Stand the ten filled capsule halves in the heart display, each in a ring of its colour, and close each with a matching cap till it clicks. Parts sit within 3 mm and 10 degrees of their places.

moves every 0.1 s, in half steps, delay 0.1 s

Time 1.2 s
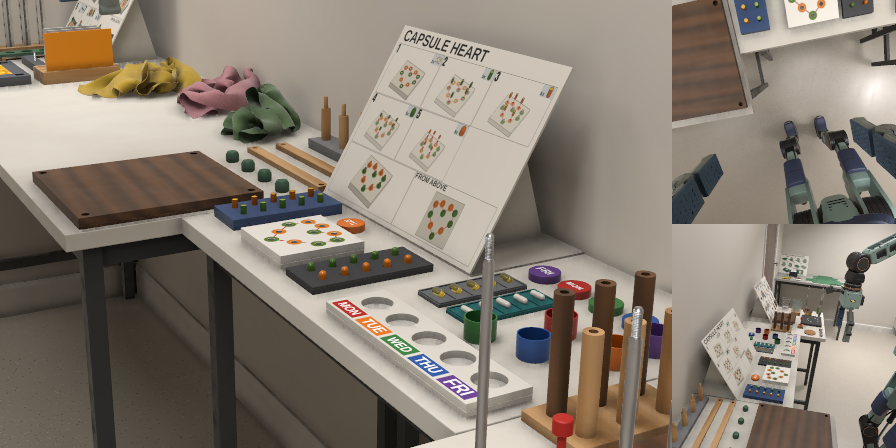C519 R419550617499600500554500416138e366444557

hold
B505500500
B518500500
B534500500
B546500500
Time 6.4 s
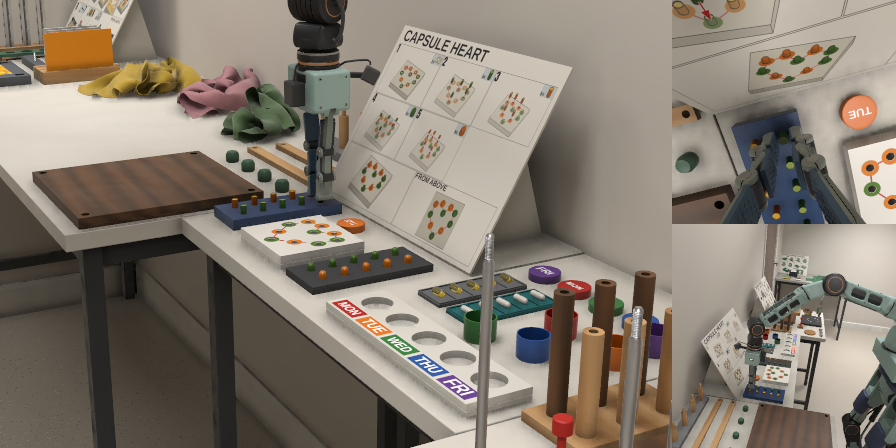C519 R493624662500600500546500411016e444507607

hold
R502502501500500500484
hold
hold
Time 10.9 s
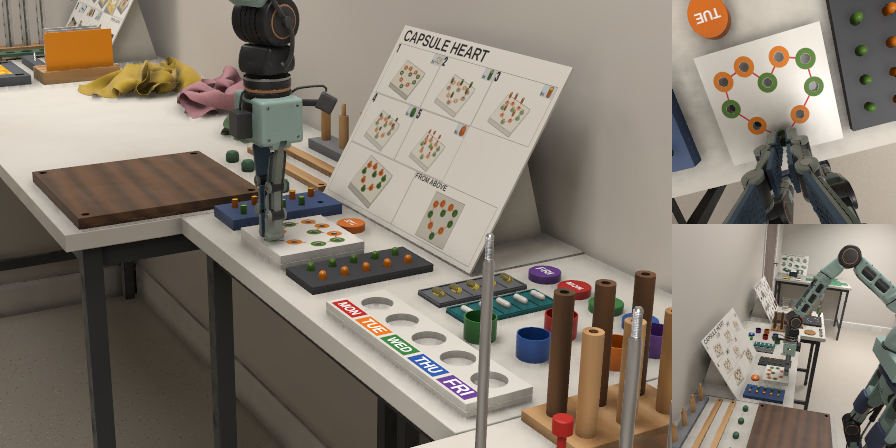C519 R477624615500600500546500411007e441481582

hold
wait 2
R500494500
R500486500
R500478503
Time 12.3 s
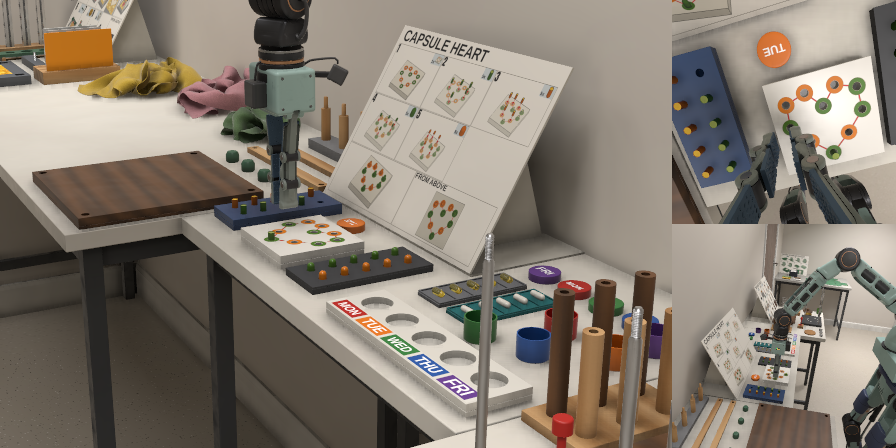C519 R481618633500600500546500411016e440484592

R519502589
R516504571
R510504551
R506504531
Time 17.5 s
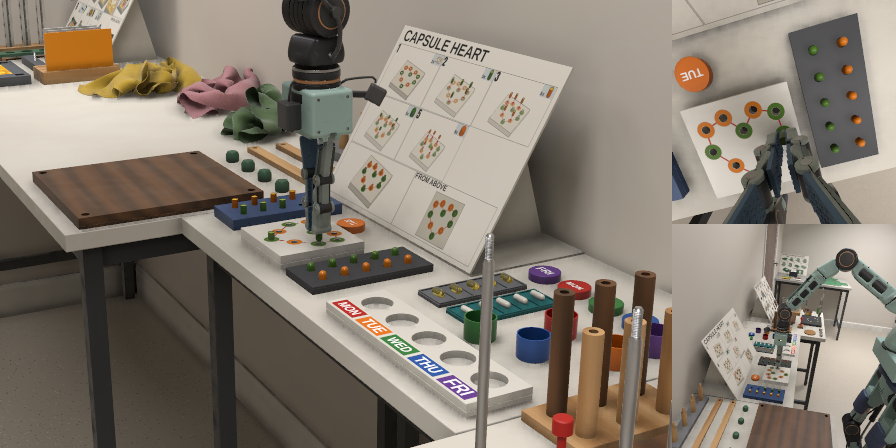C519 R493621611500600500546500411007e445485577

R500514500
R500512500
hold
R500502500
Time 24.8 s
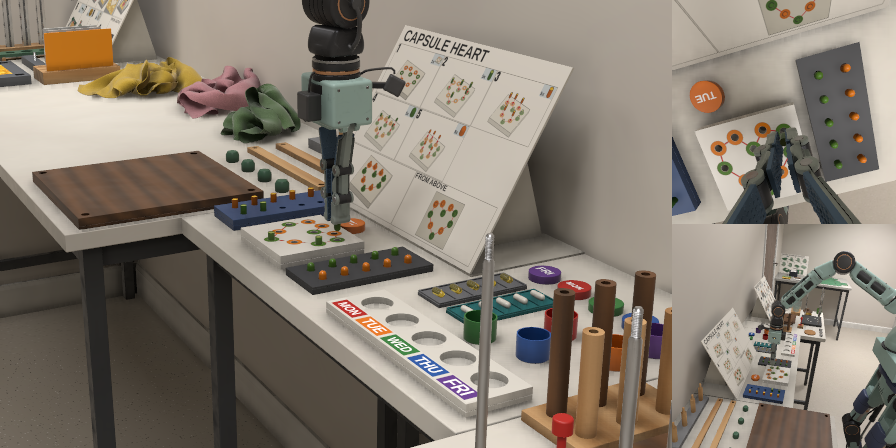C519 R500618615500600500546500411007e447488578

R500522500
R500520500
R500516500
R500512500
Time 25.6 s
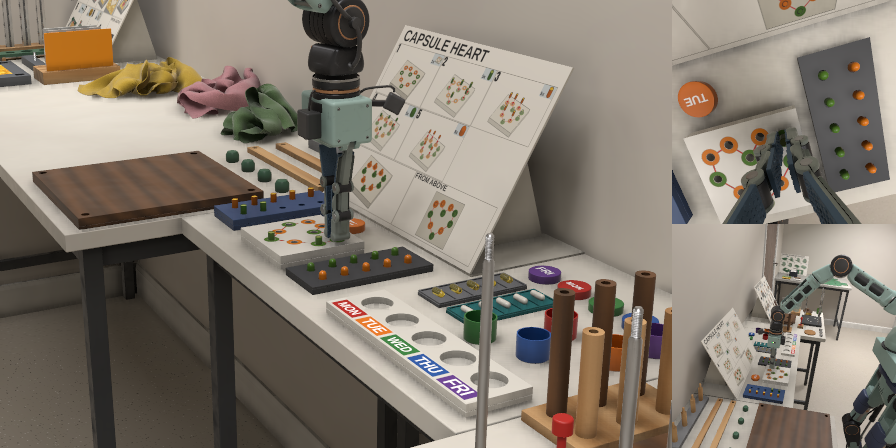C519 R500624615500600500546500411007e449492579

R500500500500500500510
R500500500500500500509
hold
hold
hold
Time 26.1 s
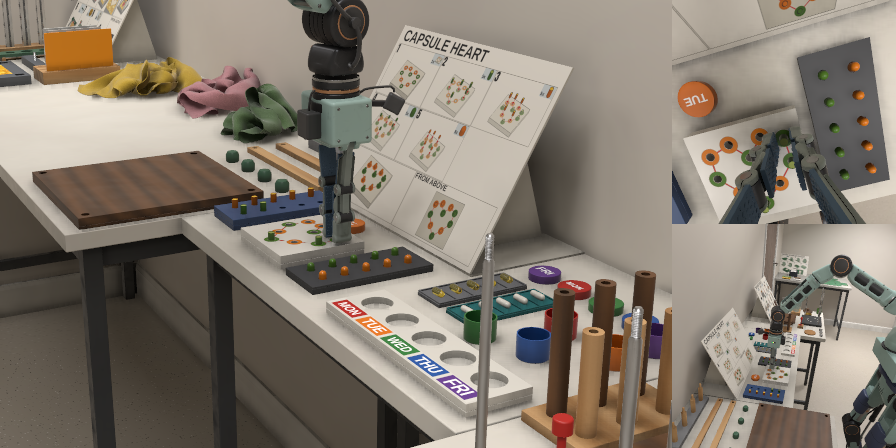C519 R500624615500600500546500411016e449492579

hold
R502494501
R500486500
R498476503
R494474508
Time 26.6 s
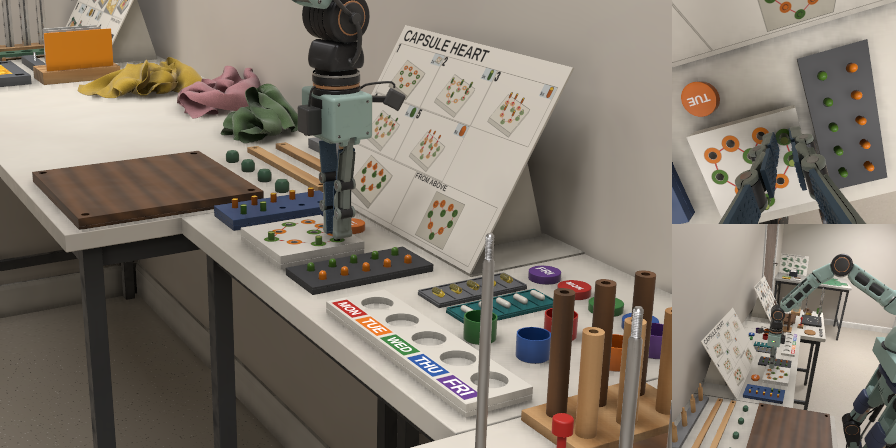C519 R500622615500600500546500411016e448491579

R481480524e490484503
R468488541e488486516
R455494561
R445498574
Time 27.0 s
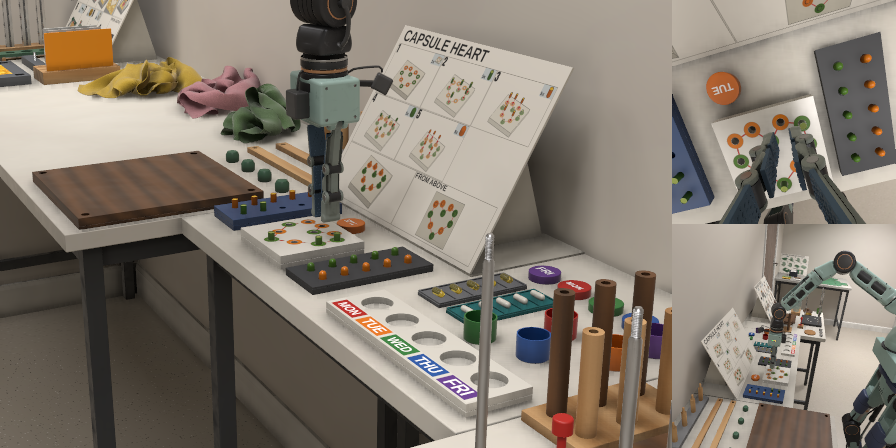C519 R495618622500600500546500411016e446487580

R438500581
R437500583
R441500578
R445502574
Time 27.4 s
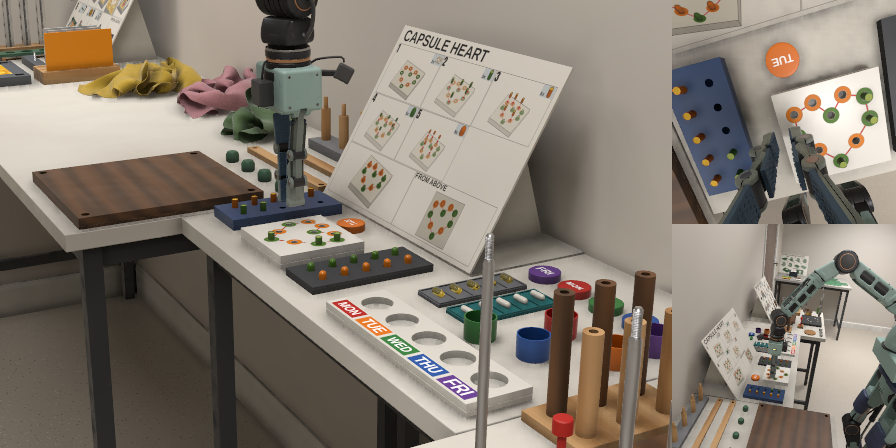C519 R482618639500600499546499411016e441485592

R455504561
R465504544
R479504527
R490502513
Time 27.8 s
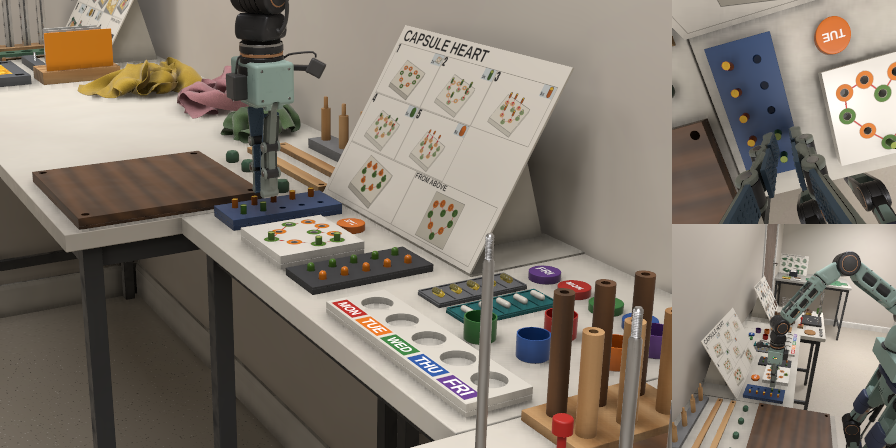C519 R472619651500600499546499411016e436485601

hold
hold
R500500500
hold
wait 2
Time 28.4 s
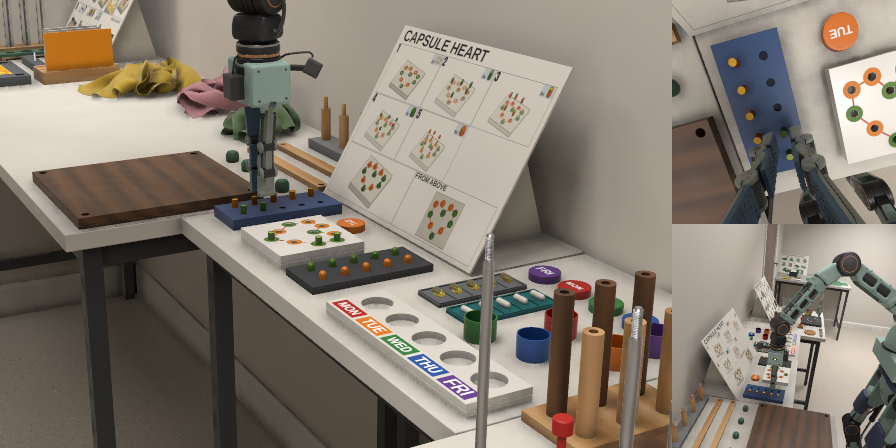C519 R472619652500600500546500411016e436486602

R500510500
R500518500
R500522500
R502522501
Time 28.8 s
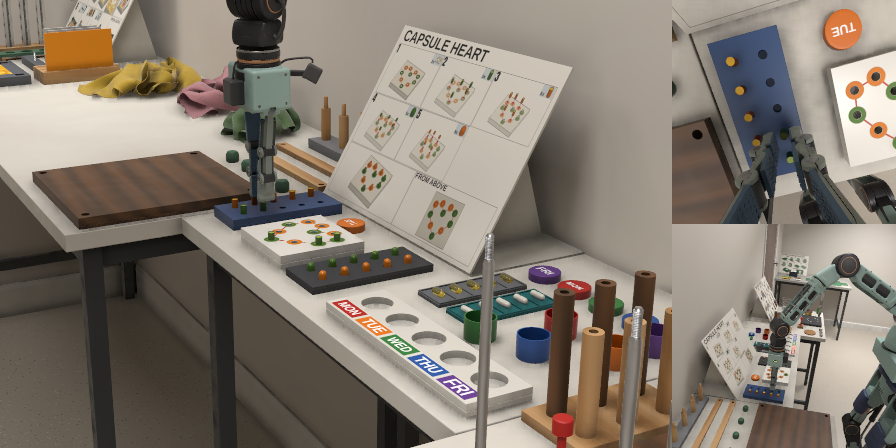C519 R472621652500600500546500411016e436487603

R502516501
R500508500
hold
hold
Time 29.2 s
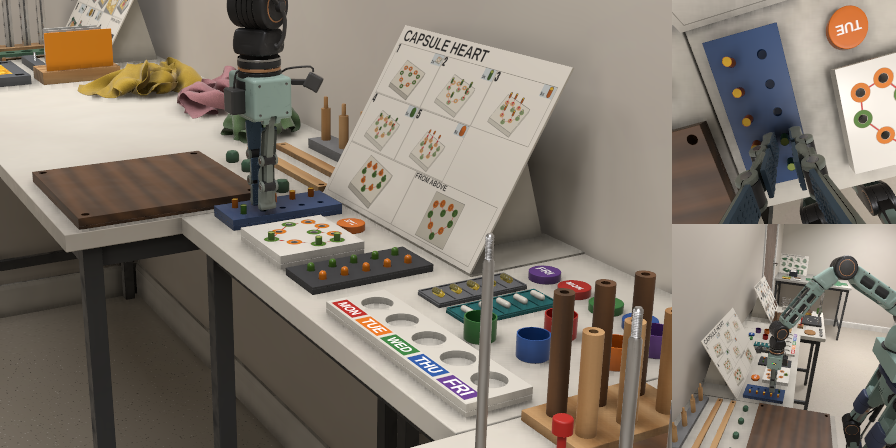C519 R472624652500600500546500411016e437489604

R500502500500500500484
hold
hold
hold
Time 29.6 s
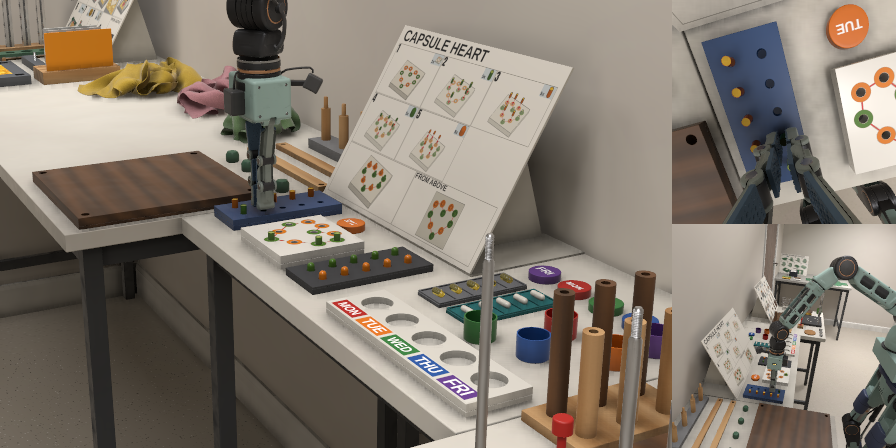C519 R472625652500600500546500411008e437489604

hold
hold
R500492500
R500484500
R501478498
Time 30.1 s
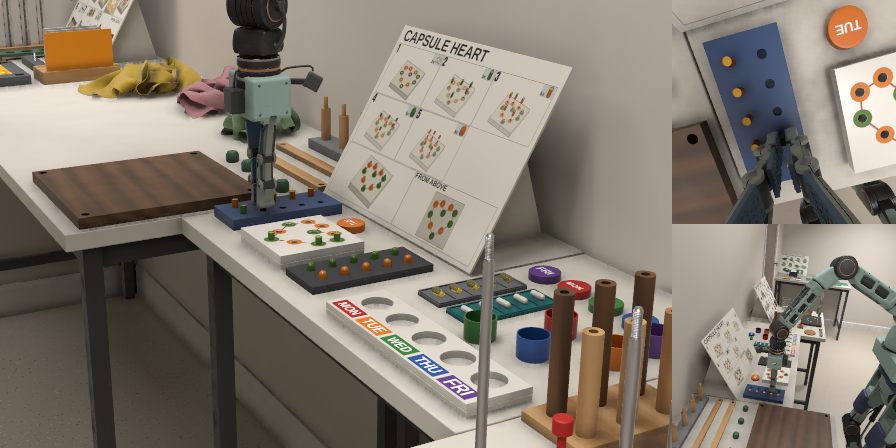C519 R472624652500600500546500411007e437489604

R504474495
R512472484
R524478466
R540488443e520492452
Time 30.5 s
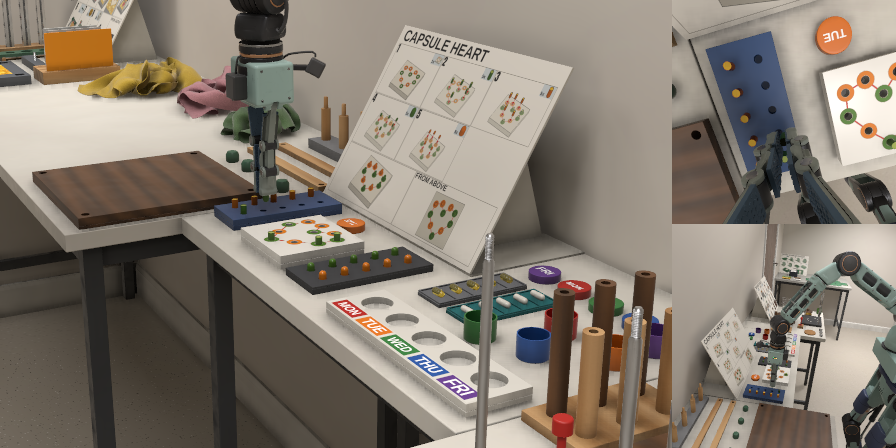C519 R473619650500600500546500411007e436485601

R552496424
R557500418
R557502418
R546504435
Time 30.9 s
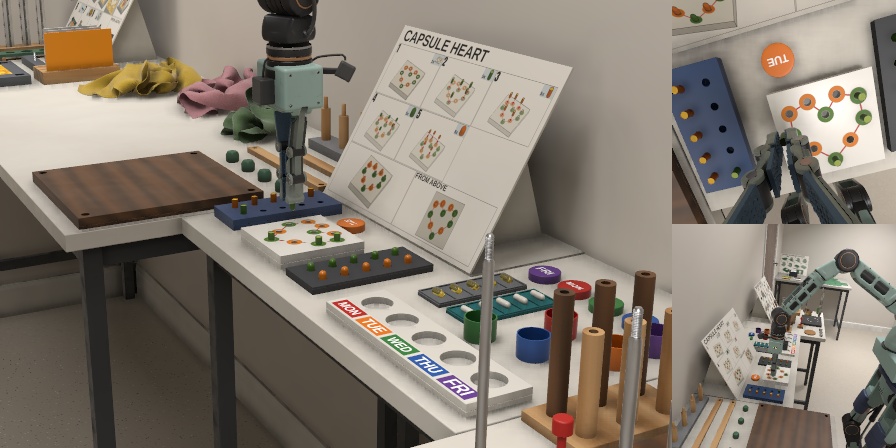C519 R485617633500600500546500411007e441484590

R535506449
R521504470
R511502486
hold
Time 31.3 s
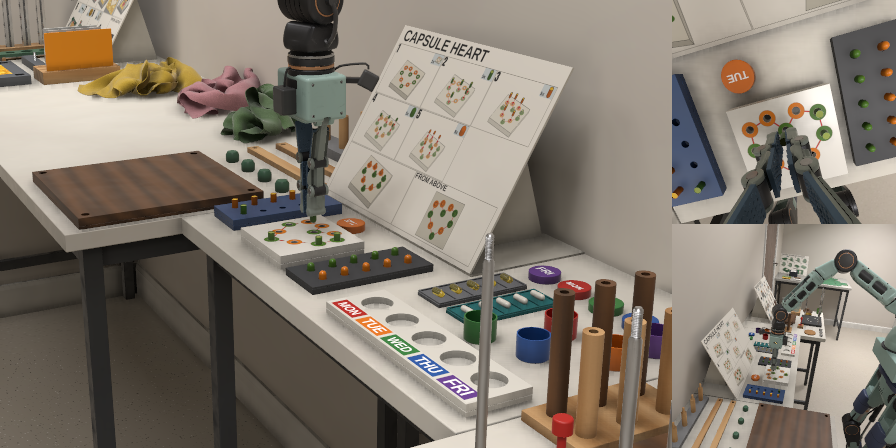C519 R491618624500600500546500411007e444486583

hold
R500500500
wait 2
R500508500
R498516499
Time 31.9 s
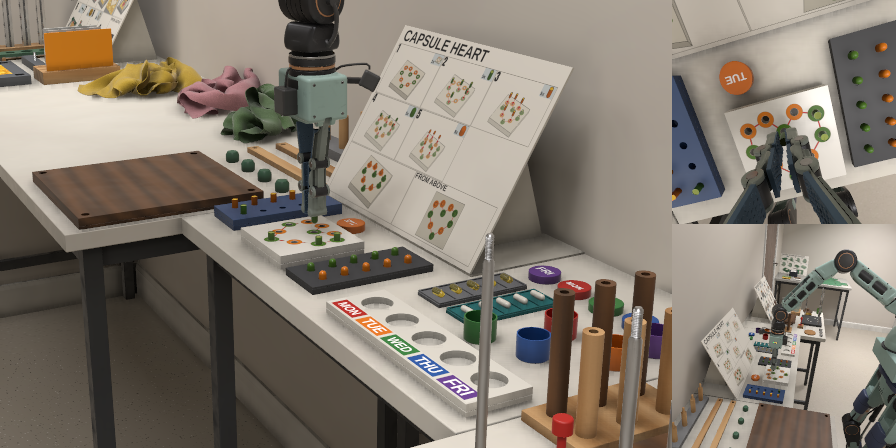C519 R492618624500600500546500411007e444486583

R498520499
R498520499
R500516500
R500514500
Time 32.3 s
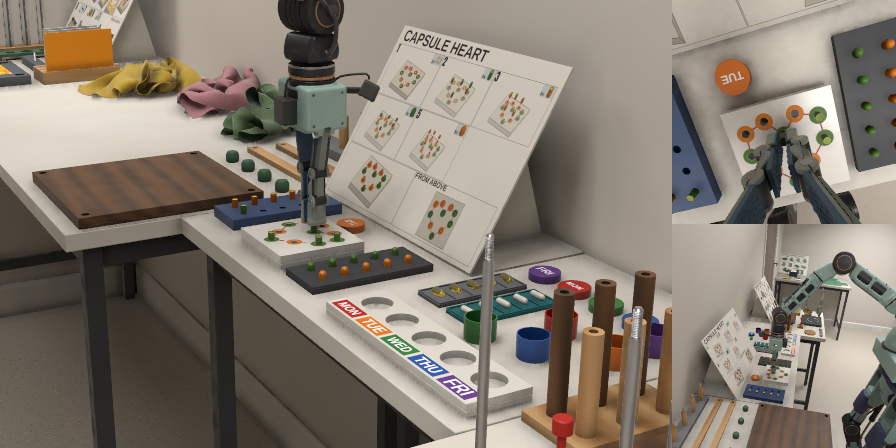C519 R491622623500600500546500411007e445488584

R500510500
R500506500
hold
hold
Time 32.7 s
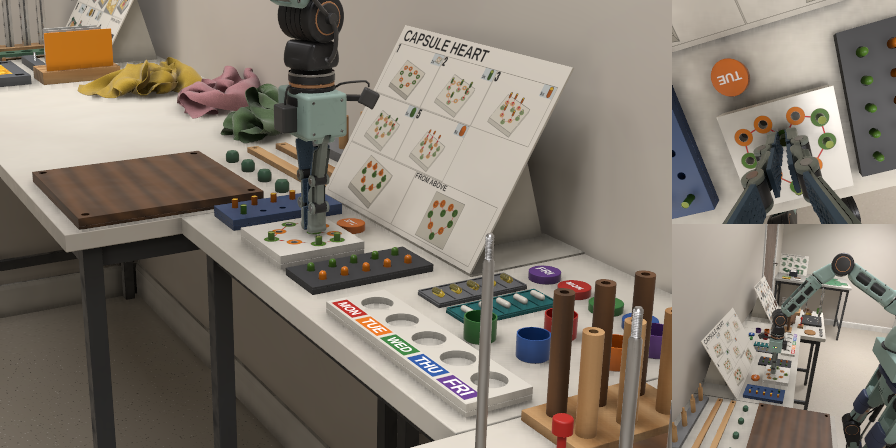C519 R491624623500600500546500411007e446489585

R500500500500500500510
R500500500500500500509
hold
hold
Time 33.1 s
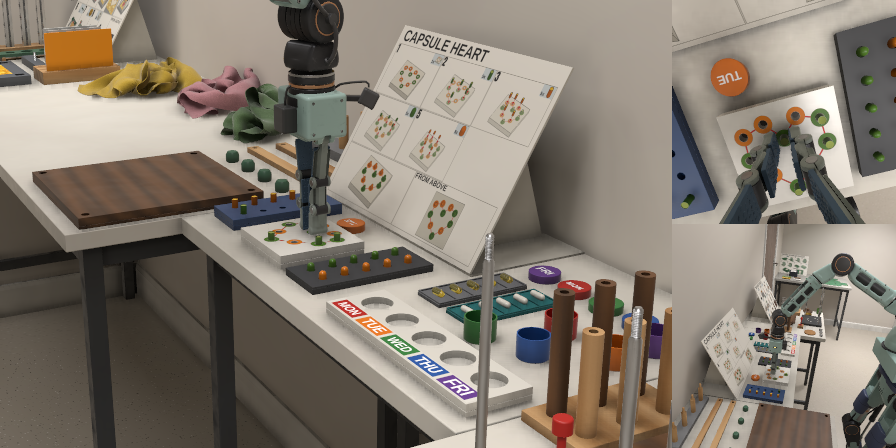C519 R491624623500600500546500411017e446489585

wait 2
R500494500
R500486500
R499476502
R493474505
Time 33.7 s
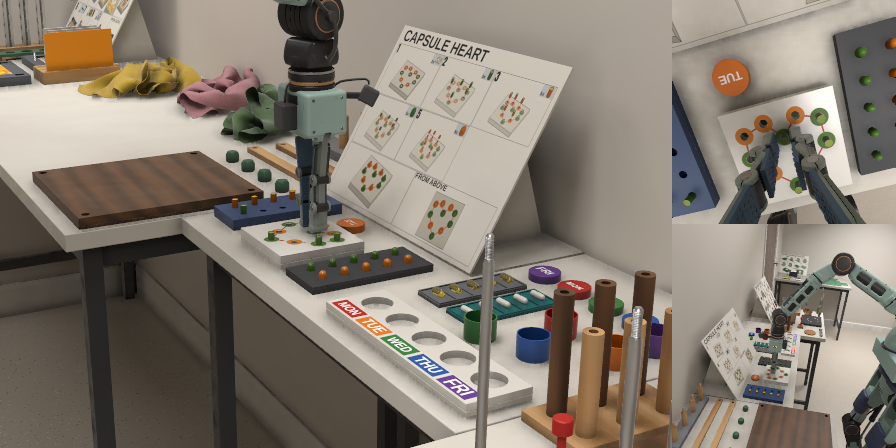C519 R492623623500600500546500411016e445488584

R478480521
R459488539
R441494555500500500500
R431498565
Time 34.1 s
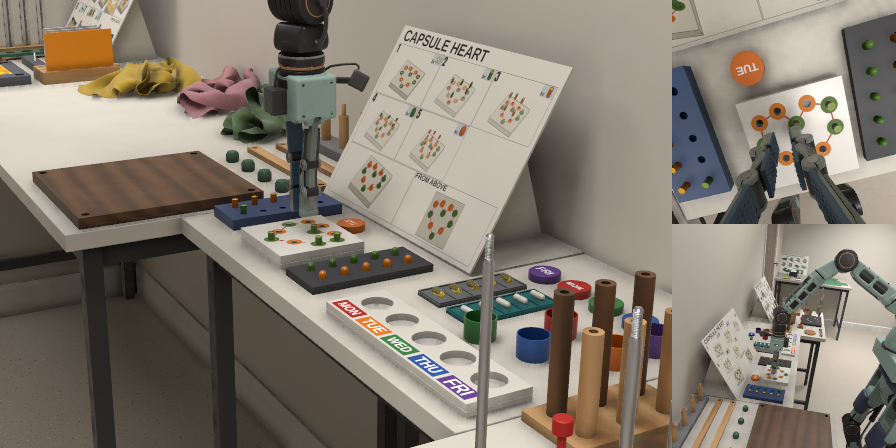C519 R487619628500600500546500411016e442484587

R426502569
R429502564e476492540
R441502553
R456504539
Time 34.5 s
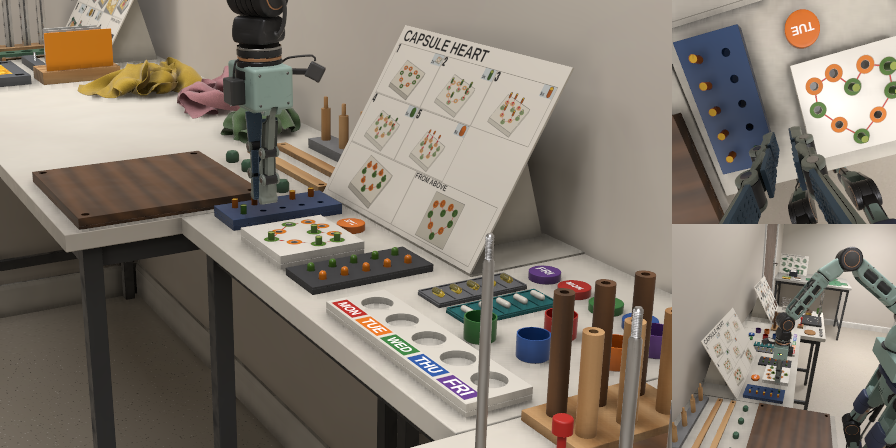C519 R473618640500600500546500411016e436481596

R476504524
R489502511
hold
R499500502
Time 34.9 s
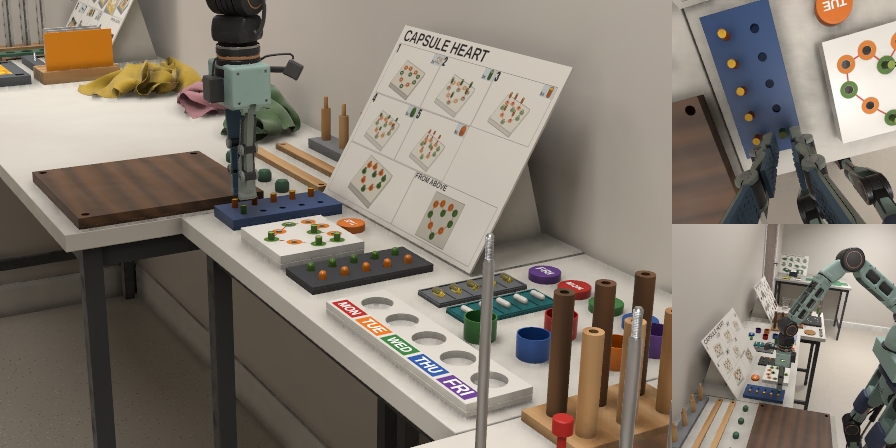C519 R465619648500600500546499411016e434481601

hold
hold
hold
R500510500
R500520500
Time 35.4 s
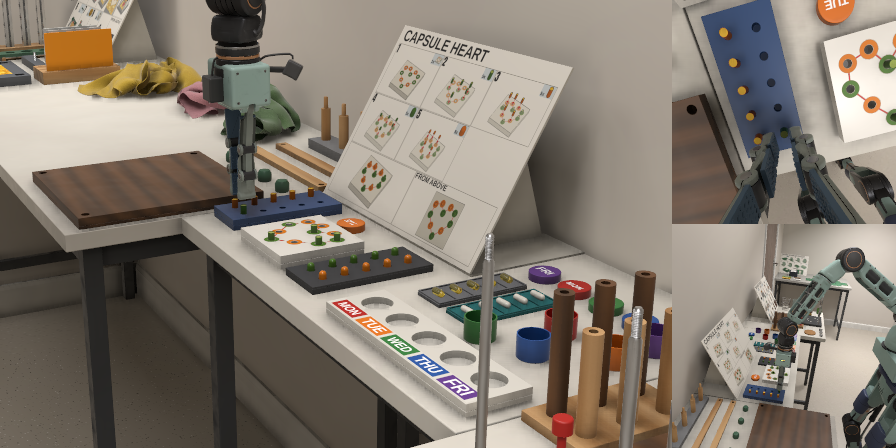C519 R465619648500600500546500411016e434481601

R500522500
R500520500
R501516498
R501510498
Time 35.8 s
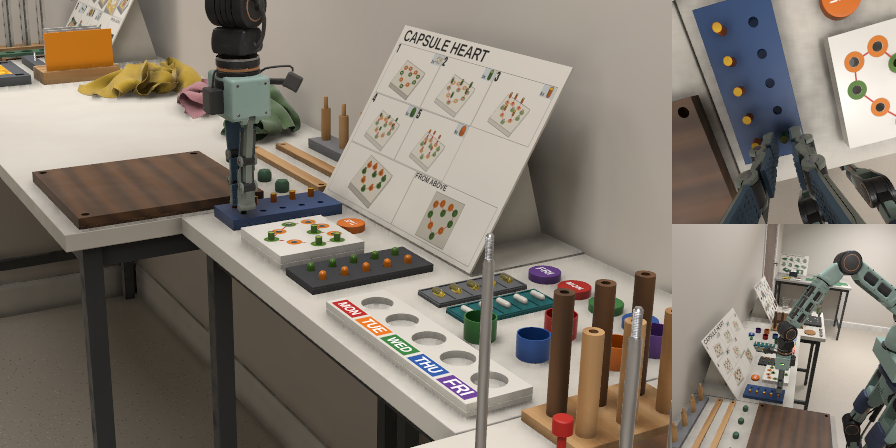C519 R464624648500600500546500411016e435484602

hold
hold
R500500500500500500484
hold
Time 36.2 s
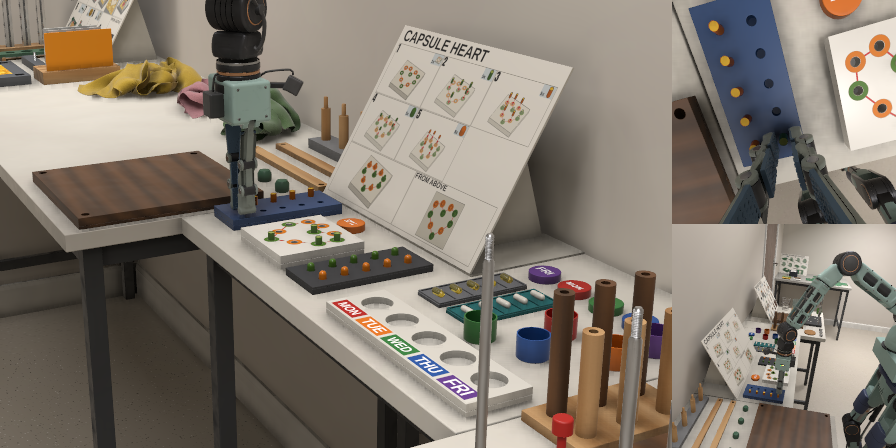C519 R465625648500600500546500411016e435485603

hold
hold
hold
hold
